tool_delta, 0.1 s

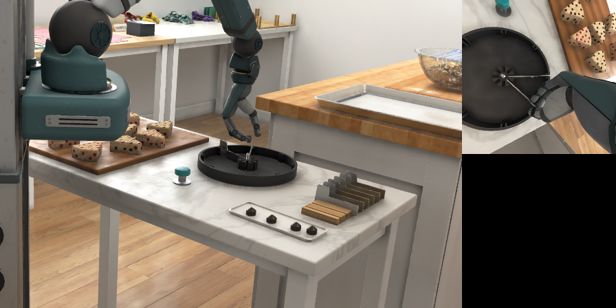R 91 470 1686, 60 80 -5, -80 60 7, 11, tips 14 32 125, 24 58 124, 7 58 124. Base. Camera 534, 2 30 95, 100 -8 0

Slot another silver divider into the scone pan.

R510480482500512516504t500499500i500504501m500502501
